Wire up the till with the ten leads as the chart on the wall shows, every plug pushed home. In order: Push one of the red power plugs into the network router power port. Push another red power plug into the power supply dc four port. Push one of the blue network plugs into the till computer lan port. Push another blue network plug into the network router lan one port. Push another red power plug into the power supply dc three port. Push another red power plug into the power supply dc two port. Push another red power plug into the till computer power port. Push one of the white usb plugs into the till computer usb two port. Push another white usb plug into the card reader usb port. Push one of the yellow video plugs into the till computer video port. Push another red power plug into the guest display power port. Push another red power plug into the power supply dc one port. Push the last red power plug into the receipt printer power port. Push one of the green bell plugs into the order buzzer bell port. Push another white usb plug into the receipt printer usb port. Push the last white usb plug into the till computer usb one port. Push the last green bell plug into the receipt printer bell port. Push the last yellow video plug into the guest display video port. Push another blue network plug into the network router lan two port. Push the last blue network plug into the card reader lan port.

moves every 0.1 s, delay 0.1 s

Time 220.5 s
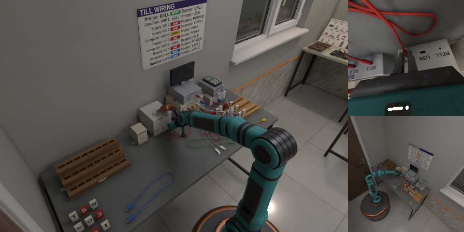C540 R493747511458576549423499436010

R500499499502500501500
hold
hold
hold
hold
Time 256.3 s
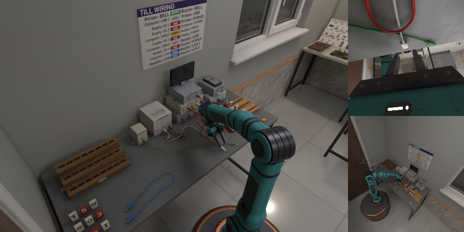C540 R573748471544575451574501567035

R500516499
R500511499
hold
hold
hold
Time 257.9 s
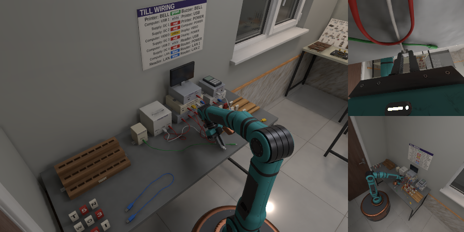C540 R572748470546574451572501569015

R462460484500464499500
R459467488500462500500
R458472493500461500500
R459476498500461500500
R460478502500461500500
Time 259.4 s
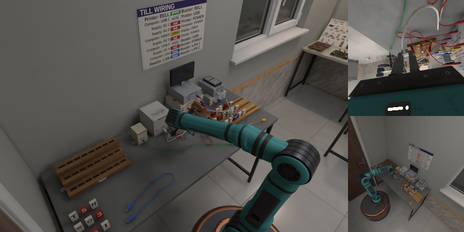C540 R531720477551574544434501575015

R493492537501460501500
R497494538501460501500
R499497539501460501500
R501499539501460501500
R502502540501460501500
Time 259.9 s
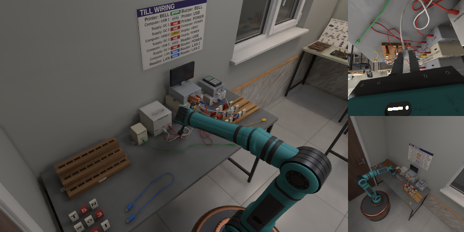C540 R529718490525574562407501537016

R502504540501461501500
R501506539501463501500
R500508538501465502500
R498509536501468502500
R497510535501470501500
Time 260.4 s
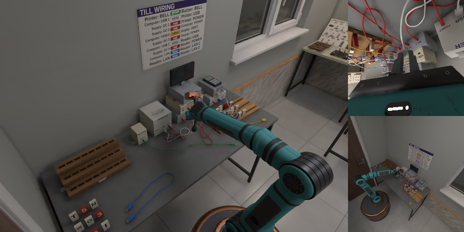C540 R528721506489575565401501483015

R494511535502472501500
R491512535501473501500
R487512534501475501500
R484512532501477501500
R484511527501481500500
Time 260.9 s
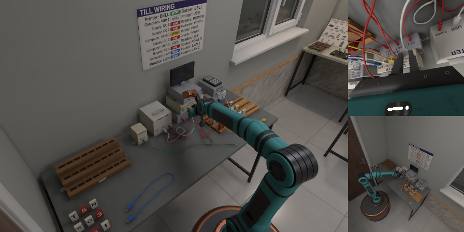C540 R524726519466574557414500449015

R486508522501486500500
R490504514501491500500
hold
R498500502
hold
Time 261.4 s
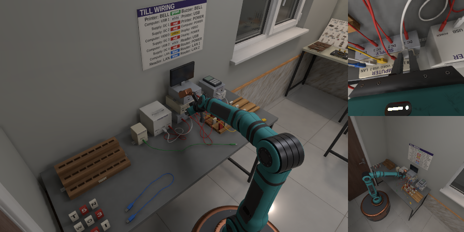C540 R520729526457574552423500436015

hold
hold
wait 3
R502499495
R505500491500501500500
R509501483500504500500
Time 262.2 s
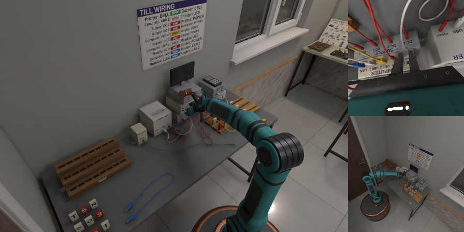C540 R520729525457574552423500436015

R512503476500507500500
R513505470500510500500
R513507467500513500500
R513510466499516500500
R512512466499518500500
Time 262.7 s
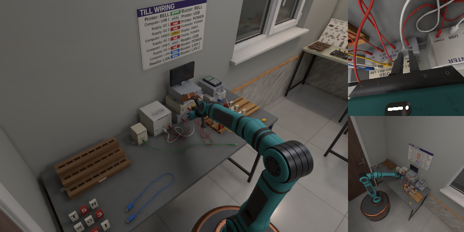C540 R525732515464574557415500447015

R511513467499520500500
R510514467500521500500
R509515469500522500500
R508515470500523500500
R507517473500525500500
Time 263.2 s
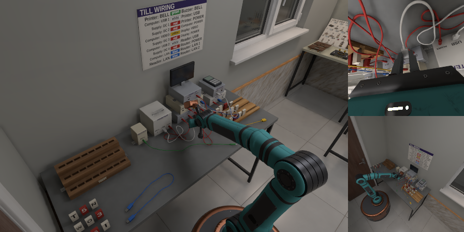C540 R528737504479575563405500468015

R506519475500526500500
R505520478500526500500
R504521480500525500500
R502521484501523500500
R501520488501520500500
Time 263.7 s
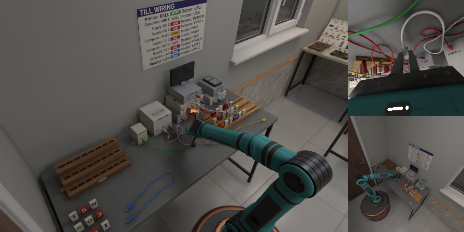C540 R530745495500575566400499500015

R500518492500515500500
R500514495500510500500
R500509497
R500506498
R500507498
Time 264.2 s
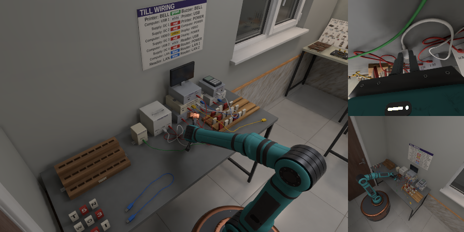C540 R530750493511574566402499517015

R500508498499500500509
hold
hold
hold
hold
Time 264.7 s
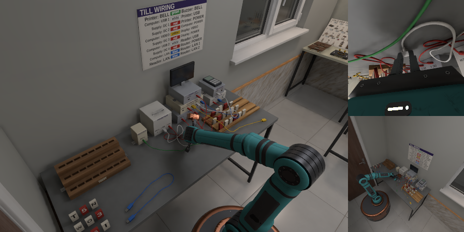C540 R530752493511574566402499518016

hold
R500501499499500500490
hold
hold
hold
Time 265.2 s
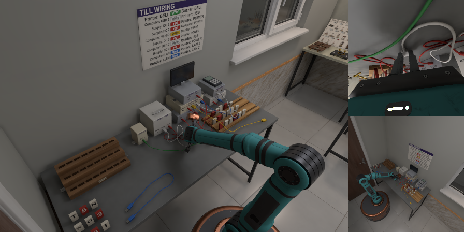C540 R530752493512574566402500518015

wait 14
R500500500500500500509
hold
hold
R500500499500499500509
hold
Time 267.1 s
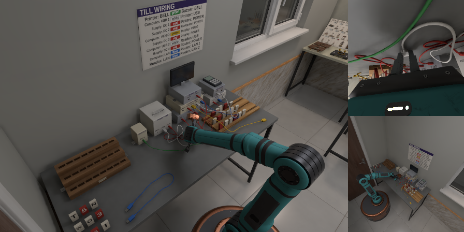C540 R530752493512575566402500518016

hold
hold
R500500500500500500490
hold
hold
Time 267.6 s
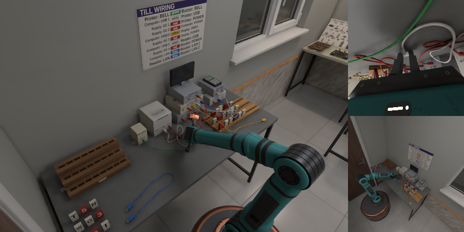C540 R530752493512574566402500517016

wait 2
R500499500
R500495500500499501500
R500489502500498501500
R501479506500494501500
R500470511499489500500
R500466517499482500500
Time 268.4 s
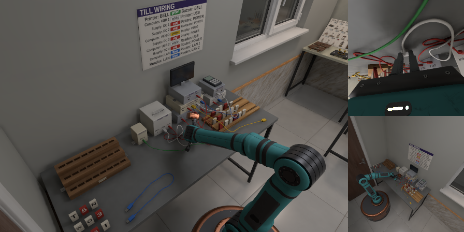C540 R530750493510575566401500516015

R499465522499477500500
R497467526499474500500
R496470529499473500500
R494474531499473500500
R493478532500473501500
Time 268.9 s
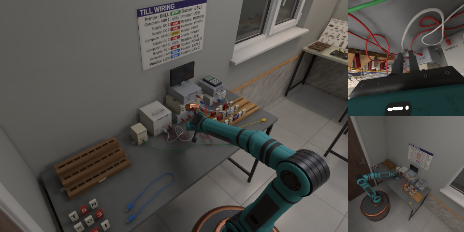C540 R529737502490577564401500485015

R492480533500473501500
R490482534500473501500
R488485536500473500500
R486488537500474500500
R485491535500478500500
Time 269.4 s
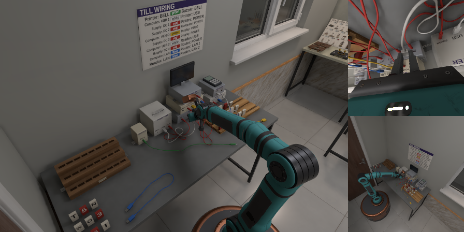C540 R525731515469577555412499452015

R485493530500483500500
R487496523500489500500
R490497515
R494498509500497500500
hold
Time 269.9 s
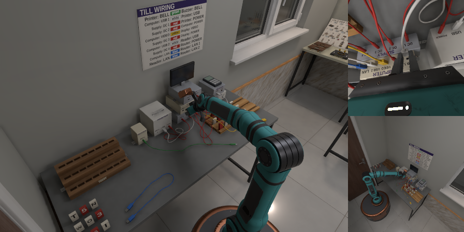C540 R520729525460578549423499437015

hold
hold
R500498499
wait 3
R500499499
hold
hold
R499499500
R498498502501500500500
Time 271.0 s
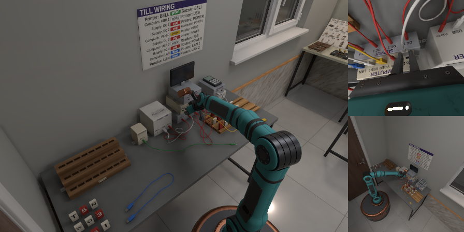C540 R519729526459578548423499436015

R496497503502500500500
R496497504
R495498505
R495499505
R495499505
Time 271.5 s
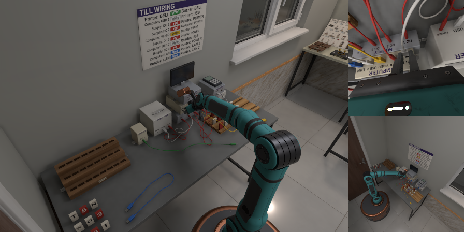C540 R518729527459577549423500436015

R495499505
R495498505
R495499506
R494499507
R494499507
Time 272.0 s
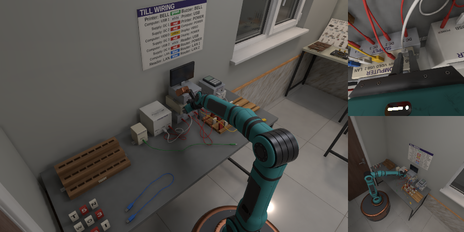C540 R517729529460577549423501436015

R493499508
R493499508
R493499507
R493499508
R500499500502500501500
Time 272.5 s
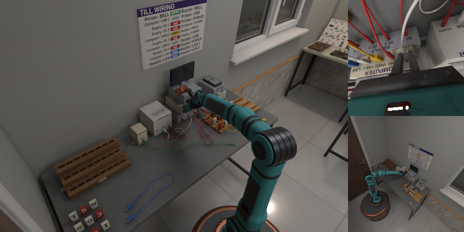C540 R516729530461579548423500436015

hold
hold
hold
hold
hold
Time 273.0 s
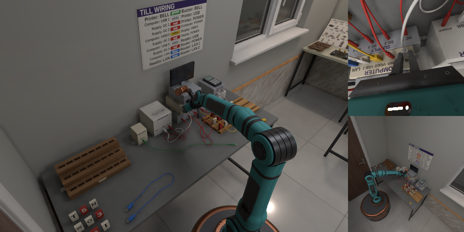C540 R516729531460578549423501436015

R500498499
hold
hold
hold
R501498499500500500511
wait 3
R502497497
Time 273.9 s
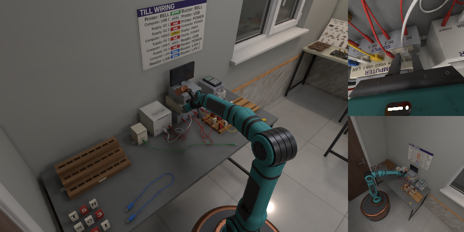C540 R516728530460578549423501436026

R506491492501500501500
R513483484500503501500
R525476474498511500503
R538472464496521499500
R549473457494530497500
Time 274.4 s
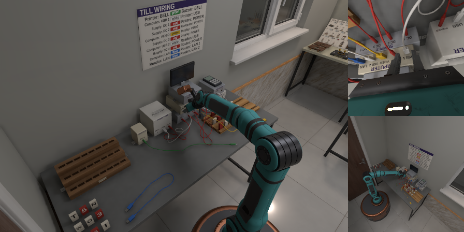C540 R522723524464578551418499442029

R557476452493537497500
R562481451492541497500
R565486451492543498500
R566491452493545499500
R565495453494545499500
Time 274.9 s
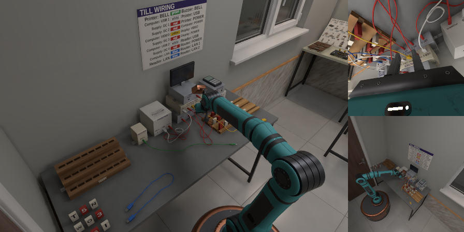C540 R544716507492584554401498489029

R564498454496546499500
R562502456497546499500
R559506458500546499500
R556510461501545498500
R552514464503545496500
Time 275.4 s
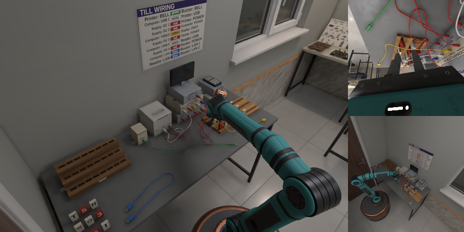C540 R567717491522586546411497546029

R548518468503545495500
R544521471504545493500
R539524475504545492500
R533528480504544491500
R527530485503542490500
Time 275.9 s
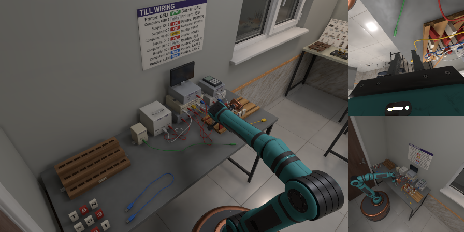C540 R583725480550581529451498587029

R519531491502539491500
R511529495501533492500
R505524498500526494500
R501518500500518496500
hold
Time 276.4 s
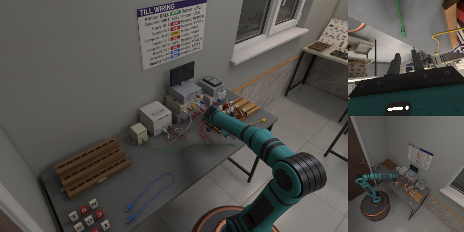C540 R588735479565576508489499599029

hold
hold
hold
hold
hold
hold
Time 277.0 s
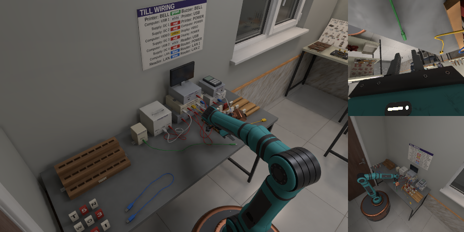C540 R588737479566575504495499600029

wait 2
R501504499
R502509500
R505517500499499500500
R507524501
R508528501499498500500
R507528501
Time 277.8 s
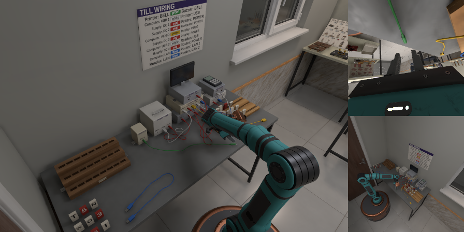C540 R589743479566575504494500600029

R504525500
R502520499
R501515499
R501510499
hold
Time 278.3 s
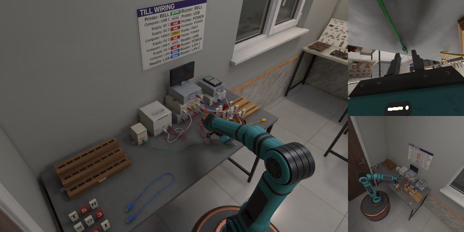C540 R591751479566575504493500600029

hold
hold
R500500499500500500470
hold
hold
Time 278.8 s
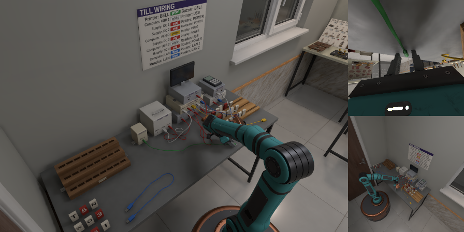C540 R591752479566575504493500600011

hold
hold
R500499500
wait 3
R498488499500499499500
R495476499500496499500
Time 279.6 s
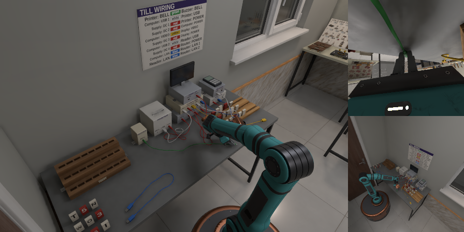C540 R591752480566575504493501600009

R485455500501489498500
R474440500501482498500
R460431500501474497500
R448430501501469497500
R438441501502464497500
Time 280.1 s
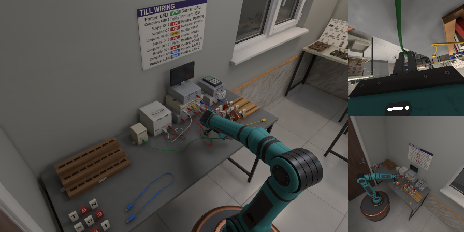C540 R584737480566573515478500598009

R430455502502461498500
R426475502501459499500
R425493503500458500500
R425508503500458501500
R426516502499458502500
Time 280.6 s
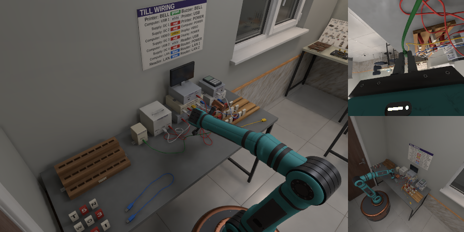C540 R559721481554571546435501576009

R427517501499458502500
R427512500499458502500
R427503498500457501500
R426495497500457501500
R425490497500457501500
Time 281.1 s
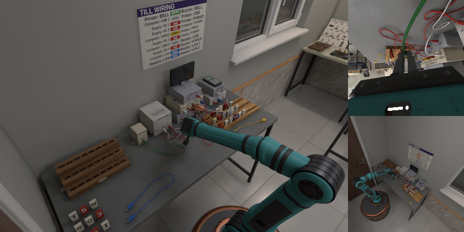C540 R529726481519572567404501526009

R424490497500458501500
R424501499500458501500
R425516501499458501500
R431537506498459501500
R438552512497461501500
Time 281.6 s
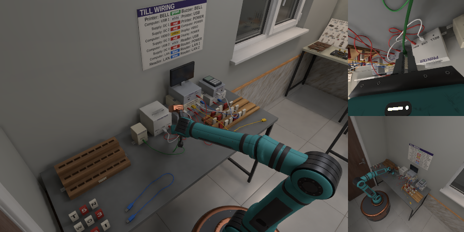C540 R500726480482573566404502472009

R448557519497467501500
R456552524498473501500
R467539525499482500500
R476526521500489500500
R486514515
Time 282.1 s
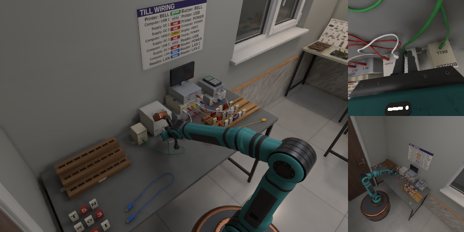C540 R482745487459575553421501438009

R493506508500497501500
R498502503
hold
hold
hold
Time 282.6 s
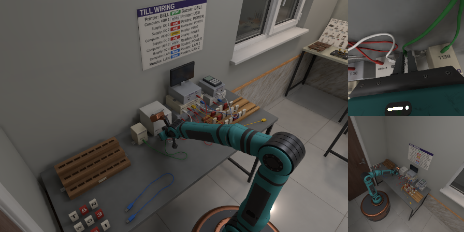C540 R479747490457575551424500436009

hold
hold
hold
hold
hold
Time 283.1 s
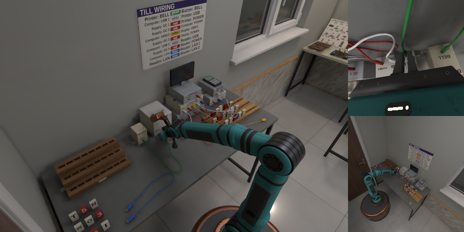C540 R479747490457575551424500436009

R500498500
R499497502499501499500
R498496503
R497496505
R497497505
R496498505
R496499506
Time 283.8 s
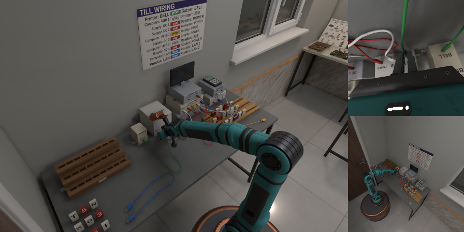C540 R478747492458576551423500436009

R495499506
R496499506
R496499505
R496499505
R495499506
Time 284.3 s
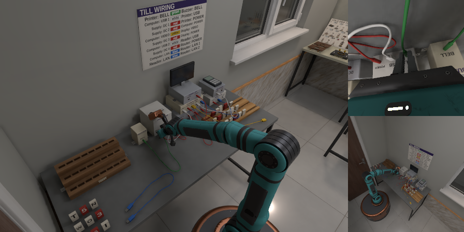C540 R476747494458576550423500436009

R494499507
R494499507
R493499508
R492499509
R492498509
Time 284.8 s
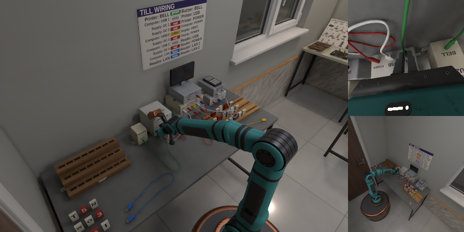C540 R475747495459576550423500436009

R494498507
R500499499501500501500
R501499499
hold
hold
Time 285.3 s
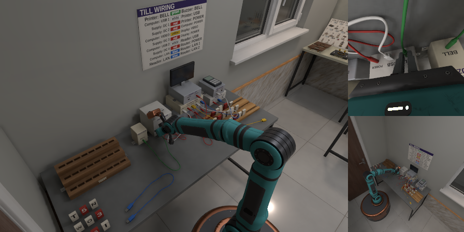C540 R475747496459577550423500436009

hold
hold
R501498499501500501511
hold
hold
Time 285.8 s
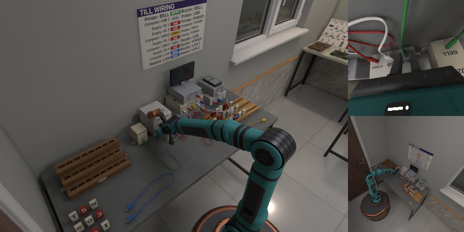C540 R475747496459576550423500436020

hold
R501497499
R505492494
R512485489500500500519
R528478489499500499500
R546474493497500498500
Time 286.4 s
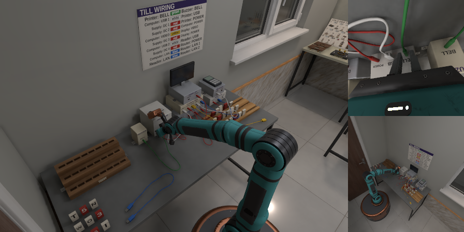C540 R476745495458576551423500436022

R564475501495502497500
R576477507494505496500
R583481512494512496500
R587483516494519496500
R588486518495526497500
